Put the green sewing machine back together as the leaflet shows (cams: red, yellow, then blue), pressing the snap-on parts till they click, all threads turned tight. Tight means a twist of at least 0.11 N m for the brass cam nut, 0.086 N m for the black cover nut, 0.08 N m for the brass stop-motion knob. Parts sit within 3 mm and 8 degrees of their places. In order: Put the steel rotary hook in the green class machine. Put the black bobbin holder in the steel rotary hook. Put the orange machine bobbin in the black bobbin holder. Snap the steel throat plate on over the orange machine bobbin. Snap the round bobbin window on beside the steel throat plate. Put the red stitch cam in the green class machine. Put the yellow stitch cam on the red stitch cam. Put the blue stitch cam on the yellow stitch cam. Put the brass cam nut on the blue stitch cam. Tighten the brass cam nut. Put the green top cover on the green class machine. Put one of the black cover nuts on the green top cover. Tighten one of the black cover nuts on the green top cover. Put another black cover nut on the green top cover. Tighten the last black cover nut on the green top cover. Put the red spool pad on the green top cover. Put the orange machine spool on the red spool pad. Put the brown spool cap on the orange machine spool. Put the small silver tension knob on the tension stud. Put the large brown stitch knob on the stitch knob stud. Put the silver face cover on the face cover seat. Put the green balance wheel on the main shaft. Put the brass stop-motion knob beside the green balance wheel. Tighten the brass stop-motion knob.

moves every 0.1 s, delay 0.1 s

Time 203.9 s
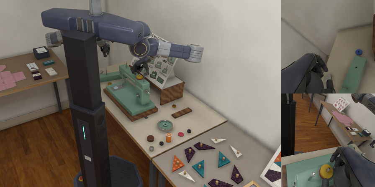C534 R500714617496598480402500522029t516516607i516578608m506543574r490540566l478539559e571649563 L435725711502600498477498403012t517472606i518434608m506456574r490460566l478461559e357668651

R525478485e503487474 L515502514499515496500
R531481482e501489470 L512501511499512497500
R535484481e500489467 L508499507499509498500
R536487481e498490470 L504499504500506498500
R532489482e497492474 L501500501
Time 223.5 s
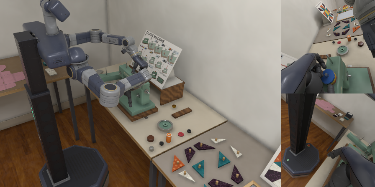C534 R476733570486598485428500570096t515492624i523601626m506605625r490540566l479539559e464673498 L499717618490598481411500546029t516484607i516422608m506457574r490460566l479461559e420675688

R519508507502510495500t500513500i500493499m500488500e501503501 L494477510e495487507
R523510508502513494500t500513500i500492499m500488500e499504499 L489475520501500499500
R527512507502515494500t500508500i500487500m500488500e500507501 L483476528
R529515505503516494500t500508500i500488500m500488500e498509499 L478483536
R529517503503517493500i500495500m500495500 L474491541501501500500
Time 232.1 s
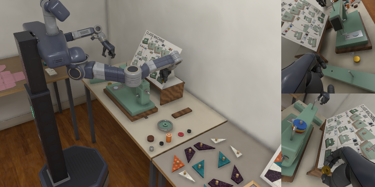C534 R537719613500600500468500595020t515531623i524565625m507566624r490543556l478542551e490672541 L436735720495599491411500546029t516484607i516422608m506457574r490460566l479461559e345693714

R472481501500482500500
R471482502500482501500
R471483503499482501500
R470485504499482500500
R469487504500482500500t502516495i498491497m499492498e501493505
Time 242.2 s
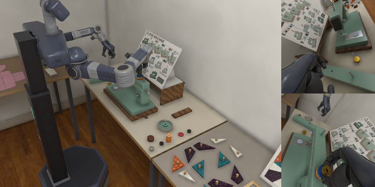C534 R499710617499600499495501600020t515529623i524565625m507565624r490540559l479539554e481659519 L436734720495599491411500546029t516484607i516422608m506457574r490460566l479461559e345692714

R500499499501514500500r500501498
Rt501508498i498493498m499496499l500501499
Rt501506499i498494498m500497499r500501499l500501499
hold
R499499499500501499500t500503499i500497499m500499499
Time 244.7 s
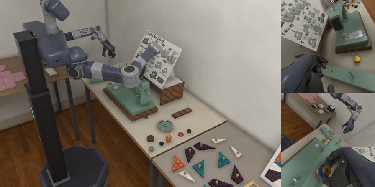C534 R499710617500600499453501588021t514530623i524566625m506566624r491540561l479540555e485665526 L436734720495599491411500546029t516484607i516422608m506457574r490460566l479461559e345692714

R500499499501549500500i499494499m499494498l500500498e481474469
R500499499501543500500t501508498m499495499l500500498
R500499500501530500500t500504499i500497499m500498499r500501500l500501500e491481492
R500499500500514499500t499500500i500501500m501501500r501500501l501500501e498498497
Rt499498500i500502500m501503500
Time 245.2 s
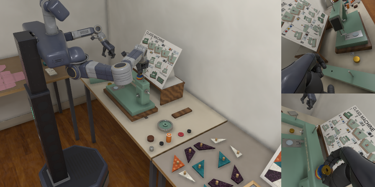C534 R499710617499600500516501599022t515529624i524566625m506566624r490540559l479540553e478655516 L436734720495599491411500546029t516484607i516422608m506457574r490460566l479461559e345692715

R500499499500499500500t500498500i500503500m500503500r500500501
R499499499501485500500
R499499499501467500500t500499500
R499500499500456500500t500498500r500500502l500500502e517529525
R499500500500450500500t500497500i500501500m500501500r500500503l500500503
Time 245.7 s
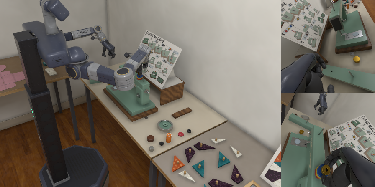C534 R500710617499600500484500599027t515527624i524569625m506569624r491540560l479540554e480663518 L436734720495599491411500546029t516484607i516422608m506457574r490460566l479461559e345692715

R499499500500446500500r500500503e521514545
R499499500500445500500m500501501e519503552
R498500500500454500500t500499501m500501501r500500502l500500502e513495546 Le501500500
R498500499500475500500e506490526
Rr499500502e501485508
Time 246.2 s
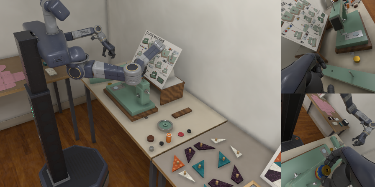C534 R499710617499600501412499548031t515524624i524570625m506570625r491540564l479540558e489669540 L436735720495599491411500546029t516484607i516422608m506457574r490460566l479461559e345692714

R499499498499496500500t500504500i500497500m500496500l500499501e500482507
R500500498500477499500t500506500i500496500m500495500e503485526
R500500499500460499500i500496500m500495500r500500501
R500499501500471500500t500501499i500501500m500499499
R499500500500494500500t500504499i499500500m500498499r500500499
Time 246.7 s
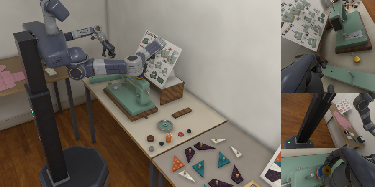C534 R500710618499600500400499507023t515528625i524567625m506566626r490540566l479539559e491662553 L436735720495599491411500546029t516484607i516422608m506457574r490460566l479461559e345692715

R499500497500522500500t501509497i499497499m500497498r500500497l501500497e499499481
R499500497499543500500t501506498i499497499m500497499
R499499497500553500500t501505499r500500497
R499499498500555500500t502505499r500500497l501501497
R499499499500555500500t502507499i500497500m500496499e482491451
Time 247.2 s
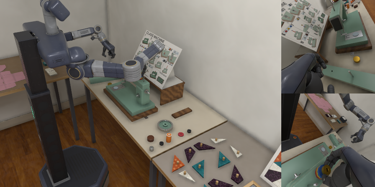C534 R500710617500600500424500565022t514530624i523567625m506566625r490540563l479539556e489662538 L436734720495599491411500546029t516484607i516422608m506457574r490460566l479461559e345692714

R499499499501555500500t502508498i500496499r500500497e479478458
R499499499501550500500t502510498i499495499m500495499r500501497l500500498e480479467
R499499499501545500500t501511497i499494498m500495498l500500498e485490477
R499499500501535500500t501506499i499497500m500497499r500500499l500500499e491497486
R499499500501518500500t500501500i501500500m500500499r500499502l500500501
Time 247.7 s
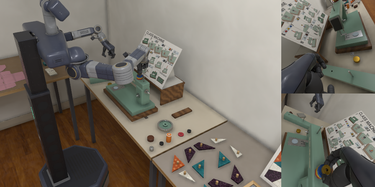C534 R499710617499600500511501599021t515530624i524567625m507565625r490540558l479540553e478655516 L436734720495599491411500546029t516484607i516422608m506457574r490460566l479461559e345692715

Rt500498500i500502500m500502500
Rt500497500i500503500m500503500
R499499500500490500500i500503500m500503500e505516502
R499499499500472500500i500501500
R500500499500457500500t500498500r500500502l501500502
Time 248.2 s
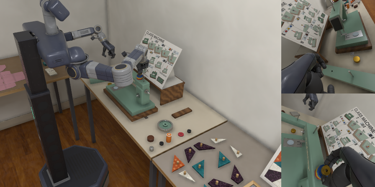C534 R499710617499600500496500600028t515527624i524570625m507569624r490539561l479540554e480661517 L436734720495599491411500546029t516484607i516422608m506457574r490460566l479461559e345692715

R500500499500450500500t500497500m500501501r500501503l501499502e519527533
R499500500500447500500r500501504l501499503
R498499500500445500500r500501503l500499502e519507550
R498499500500450500500r500500502l500500502e514497549 Le501499500
R499499499500471500500e507488530
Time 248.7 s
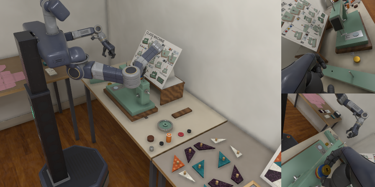C534 R500710617499600500415499553031t515524624i524570625m507570625r490540565l479539558e489669539 L436734720495599491411500546029t516484607i516422608m506457574r490460566l479461559e345692714

R499499499500490500500r500500501l500500502e502486511
R499499498500497500500t500502500i500498500m500497500e500484505 Le503502499
R499500498500482500500t500504500i500496500m500495500l500500501e502484520
R500500499500462500500m500495500
R500499501500468500500t500504500i500496500m500500499
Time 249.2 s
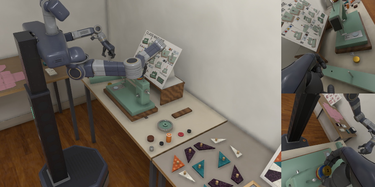C534 R499710617499600501404499527026t515526624i524567625m507568626r490540566l479539559e490662545 L436734720495599491411500546029t516484607i516422608m506457574r490460566l479461559e345693714

Rt500502500i499500500m500498499
R499500498499516499500t501506498i499498499m500496498r500500498l500501498e499498487
R499500497499540499500r500500497l501500497
R499499497500552500500i500497499l501500497
R500499498501555500500t501506499i500497499m499496499r500500497l501500497e487500447
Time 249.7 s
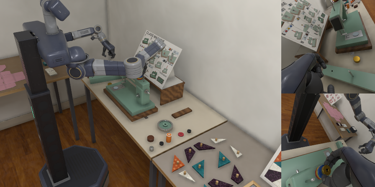C534 R499710617500600499410500544022t514529623i523567625m507566625r491540564l479539557e490662545 L436735720495599491411500546029t516484607i516422608m506457574r490460566l479461559e345693714

R500499498500555500500t502507498i500496499r500500497
R499499498500555500500t501508498i499495499m500495498l500500498e479480456
R499499499501551500500t501509498i499494499m500494498r499500497l500500498e479478464
R499499499501546500500l500500498e484488475
R499499499501538500500t501510497i499493498m500493498r500501497l500501498e490496485
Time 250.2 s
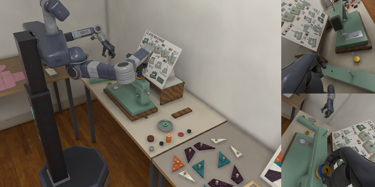C534 R499710617499600499488501599021t515530623i524566625m506565625r490540560l479539554e481656520 L436734720495599491411500546029t516484607i516422608m506457574r490460566l479461559e345693714

R499499499501521500500
R500499499501507500500t501511497r500501498l500501499
Rt501508498i499495499m500495498r499501499l500501499
R499498499t500507499m500496499r499501499
Rl500501499
Rt500505499i500497499m500497499
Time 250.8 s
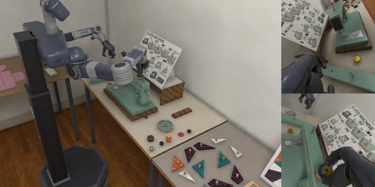C534 R499710617499600500516500599021t515529624i524566625m507564625r490541557l478541551e478654516 L436735720495599491411500546029t516484607i516422608m506457574r490460566l479461559e345693714

Rt500501500i500499500m500499500
R500499499500501500500t500499500i500501500m500501500l500499501
Rt500498500i500503500m500502500
R499500499500493499500t500498499m500503499e504513502
R499500499500475499500i500502500r500499500
R499500499500459500500t500498500m500503500r500500502l501500501
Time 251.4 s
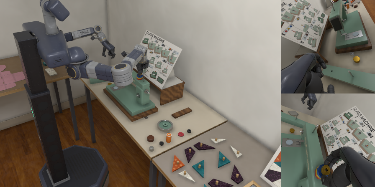C534 R499710617500600500507500600026t515527624i524569625m507567625r490542557l478541552e478656516 L436735720495599491411500546029t516484607i516422608m506457574r490460566l479461559e345693714

R500500499500451501500r500499504l501499503e519529531
R499500500500447500500l501499504
R499499500500445500500t500499500r500499504e520508550
R498499500500448500500
R498499500500466500500m500501500r500500502l500500502e509491535 Le501501500
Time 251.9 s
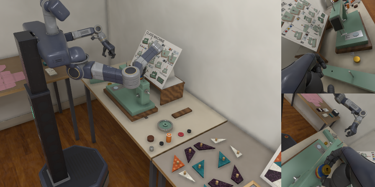C534 R500710617499600500422499563030t515525624i524570625m507569625r490540562l479540556e488669533 L436734720495599491411500546029t516484607i516422608m506457574r490460566l479461559e345693714

Rt500499500r500500502e503483515
Rm500500501r500500504l500500503e500484503
R499499498500486500500t500503500i500496500m500496500e502485517
R500500499500463500500m500495500e504488540
R500500500500464500500t500503501i500496500m500495500
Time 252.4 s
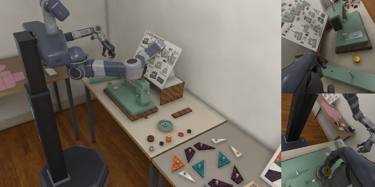C534 R499710617499600500405499530028t515525624i524568625m507568625r490540566l478539559e490663544 L436734720495599491411500546029t516484607i516422608m506457574r490460566l479461559e345693714

Rt500503501i500497500m499500500
R499500499500511499500t500499500i499500500m500499499
R499500497500536499500t501504499i499498500m500497499r500500499
R500500497500550500500t501508497i499495498m500495498r500500497l501500497
R500499498500554500500t501507498i500496499m500496499e488498449
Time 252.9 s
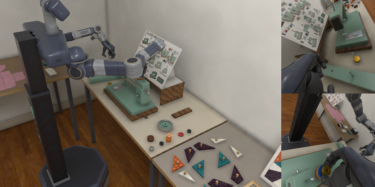C534 R499710617500600500409500541023t515528624i523566626m506566625r490540566l478539559e490663546 L436735720495599491411500546029t516484607i516422608m506457574r490460566l479461559e345693714

R500499499500555500500t500506498i500496499m500494498r500500497
R500499499500555500500t500507499i499495499m500493498r500500497l501501498e480483455
R500499499501552500500t501508498l501501498
R500499498501547500500t501510497i499494498m499493497r500500497l500500498e483485474
R500499499501541500500t501508498i499496499m499495498l500500499e489496483
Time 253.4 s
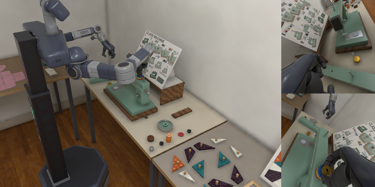C534 R499710617499600499485501599021t515529624i524565625m507565625r490540561l479540555e481656521 L436734720495599491411500546029t516484607i516422608m506457574r490460566l479461559e345693714

R500499499501525499500t500502500i500499500m500498500r500500501
R500499499500509499500t500499500i500501500m501501500l500500501
R500499499t500498500i500502500m501503500
R500499499500496500500t500496500i500503500m500504500e503510501
R500499499500479500500t500497500m500503500e510530507
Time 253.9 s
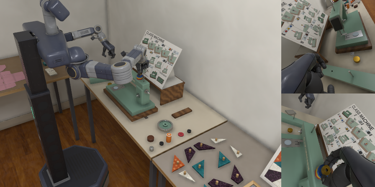C534 R500710617500600500514500599026t515527624i524568625m507568625r490540562l478540555e478655516 L436735720495599491411500546029t516484607i516422608m506457574r490460566l479461559e345693714

R499500499500462500500t500499500
R499500499501452500500t500499500i500501500m500501500r500500501l501500501e518533528
R499500500500447500500i500501500r500500502l500500502e520520539
R499500500500446500500e520509548
R499499500500445500500t500500501i500498500m500498500r500500503l500499503
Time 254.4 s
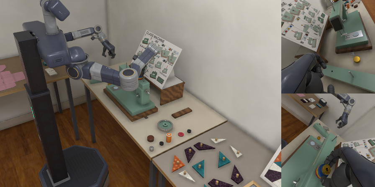C534 R500710617500600500440500580030t515525624i524570626m507570625r490540563l478540557e485669527 L436734720495599491411500546029t516484607i516422608m506457574r490460566l479461559e345693714

R499499500500445500500t500503501i500494500m500495500e513496557 Le501499501
R498499500500446500500t500504500e508488555
R499499499499462500500t500501500i499499500m499500500e503486539
R499499499499486499500t500504499i499499499m500499499r500500499
R500499498499514499500t501509497i499496498m500497498r500500497l501500498e499494490
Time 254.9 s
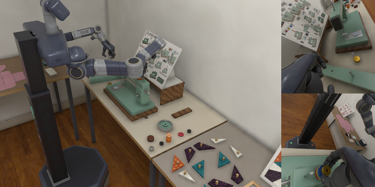C534 R499710617499600500400499507025t515527624i524566626m506567625r490540566l478539559e491666553 L436734721495599491411500546029t516484607i516422608m506457574r490460566l479461559e345693714

R500500497500538500500t501512497i499495498m500495498
R500499497500551500500r500500497l501501497
R499499498500555500500i499494499r500500497
R499499499500555500500m500495498l501500498e484496450
R500499499500555500500t502510497i499492498m500493498r500500497l500500498
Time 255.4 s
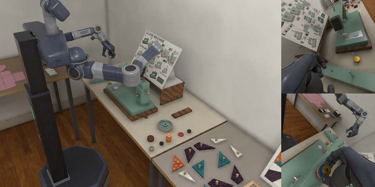C534 R499711617499600499434500575021t515530624i523566625m506566624r490540561l479540556e488667534 L436734720495599491411500546029t516484607i516422608m506457574r490460566l479461559e345693714

R500499499500551500500t502511497l500500498e481478464
R500499499501546499500
R500499499501540499500t501508498i499494499m500496499r500500498l500500499
R500499499501524500500t500503500i500498500m500499500r500501500e493487493
R500499499501509500500t499500500i500501500m500501500r500500501l500500501e499503497
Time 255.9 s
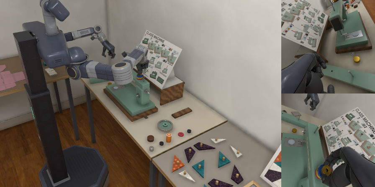C534 R499710617499600499513501599021t515530624i524565625m506565625r490540559l479540553e478655517 L436734720495599491411500546029t516484607i516422608m506457574r490460566l479461559e345693714

Rt500498500i500502500m500503500
R500499499500496500500t500498500i500504500m500504500
R499499499500480500500m500503500
R499500500500463500500t500499500m500501500
R500500500500454500500t500498500r500500502l500500502e518528528
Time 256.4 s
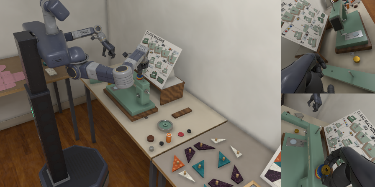C534 R499710617499600500496500600027t515527624i524569625m506569625r490540560l478540554e479659517 L436734720495599491411500546029t516484607i516422608m506457574r490460566l479461559e345693714

R499500500500449500500t500497500m500501500r500501504
R498499500501446500500e519510547
R498499499501445500500t500500501i500499500m500500501r500500504l501499504
R499499499500445499500t500504500i500495500m500496500e513497555
R499500500499445499500t500505500e509491558
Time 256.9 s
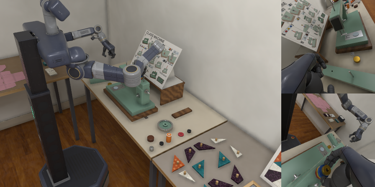C534 R500710617499600501409499541028t515525625i524568625m506569625r491540565l479539559e490669543 L436735720495599491411500546029t516484607i516422608m506457574r490460566l479461559e345693714

R499499500499460500500t500502500i500499500m500499500e504488543
R499499499499483500500t500505499i499499499m500498499r500500499l500501499e500488518
R499499498500511499500t501510497i499496498m500497498r500500497l500500498
R500500498500536499500t501514496i499494498m500494498l501500497e497500467
R500500497499550500500r500500497l501500497
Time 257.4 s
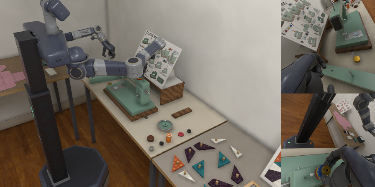C534 R500711617500600500405500532021t515530624i524566625m506566624r491540563l479539558e490665546 L436735720495599491411500546029t516484607i516422608m506457574r490460566l479461559e345693714

R499499498500554500500i499494499r500500497
R499499499500555500500l500500497
R499499499500555500500t503511497r499500497e481489454
R500499499500552500500l500500498
R500499499501547500500r500501497l500501498
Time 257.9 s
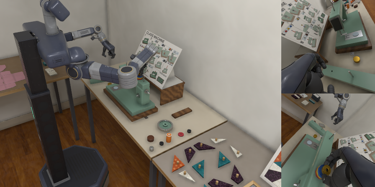C534 R499711617499600499468501595020t515530624i524566625m507566625r490540560l479539554e484664524 L436735720495599491411500546029t516484607i516422608m506457574r490460566l479461559e345693714

R499499499501540499500e486476483
R499499500501524499500
Rr499501499l500501499
R500499500500501500500
hold
